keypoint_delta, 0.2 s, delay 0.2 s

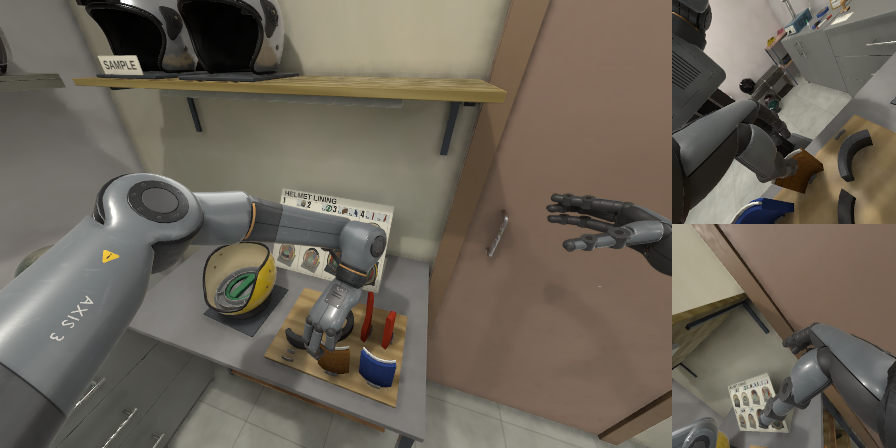R 384 227 347, -87 23 44, 43 -10 90, 96, tips 17 -13 122, 29 106 123, 6 107 125, -18 107 121. L -26 484 298, -6 99 -8, 55 10 83, 33, tips 17 -22 124, 26 -71 124, 6 -72 125, -13 -40 67. Base. Camera 612, 0 55 83, 100 0 0

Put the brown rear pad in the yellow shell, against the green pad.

R500500500 L502524499492500488507502511t500494500i500506500m500508500r500500499 B500500500
